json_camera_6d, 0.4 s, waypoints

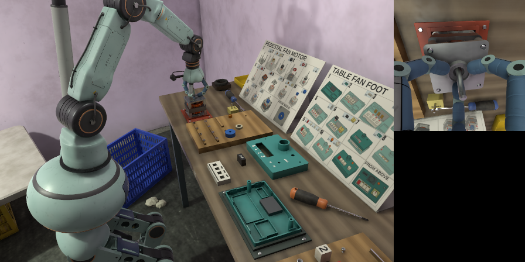R -10 -153 1355, 5 81 59, 24 -58 78, 28, tips 0 -23 132, 20 9 133, -19 9 132. Base. Camera 633, -9 -86 -50
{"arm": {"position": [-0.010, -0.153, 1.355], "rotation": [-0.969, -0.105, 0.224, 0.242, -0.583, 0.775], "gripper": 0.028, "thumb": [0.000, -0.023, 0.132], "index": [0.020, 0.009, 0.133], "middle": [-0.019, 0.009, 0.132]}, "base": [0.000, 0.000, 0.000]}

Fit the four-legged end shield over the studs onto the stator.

{"arm": {"position": [-0.010, -0.147, 1.359], "rotation": [-0.969, -0.104, 0.225, 0.242, -0.584, 0.775], "gripper": 0.013, "thumb": [0.000, -0.010, 0.123], "index": [0.006, -0.003, 0.121], "middle": [-0.006, 0.001, 0.123]}, "base": [-0.001, 0.001, 0.000]}
